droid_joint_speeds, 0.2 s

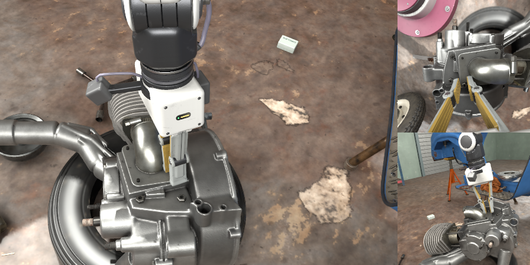R joints 37 102 68 -37 16 70, 359 -309 337, -14 -10 -98, 93 34 -17, 18. Camera 24 -275 871, 60 -11 -79, -4 -99 10

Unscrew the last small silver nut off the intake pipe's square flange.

[-0.07, 0.00, 0.04, -0.45, -0.01, 1.60, 0.87]
